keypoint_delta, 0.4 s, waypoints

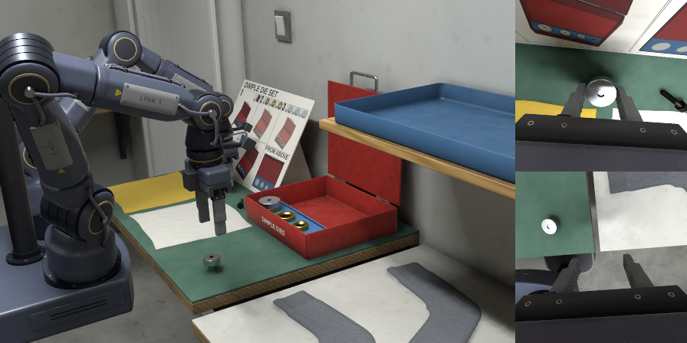R -120 494 1164, 0 100 1, 47 0 -88, 65. L -134 632 1789, 0 100 -1, 47 -1 -88, 45. Base. Camera 1514, -2 32 95, 100 6 0

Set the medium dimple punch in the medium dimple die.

R500500500 L503421494495500510504500492 B500500500
